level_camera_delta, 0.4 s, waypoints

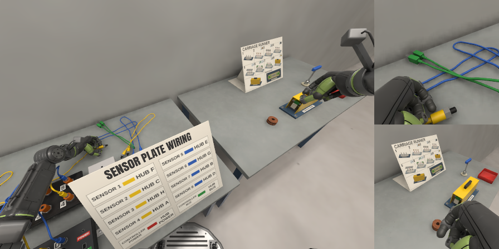R 361 280 368, -37 88 29, 63 1 77, 11, tips 17 29 106, 17 65 108, 6 44 74, -10 40 66, -22 39 60. L -432 623 393, 44 88 17, 36 0 -93, 13, tips 18 -27 107, 17 -67 108, 7 -43 74, -10 -40 66, -22 -39 59. Base. Head 0 48. Camera 620, 0 74 67, 100 0 0

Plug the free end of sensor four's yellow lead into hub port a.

R500500500500500500501t500500500i500500500m500500500r500500500l500501499 L500500500499498500491t500495500i501509500m500500500l500500500 B500499499 E500500
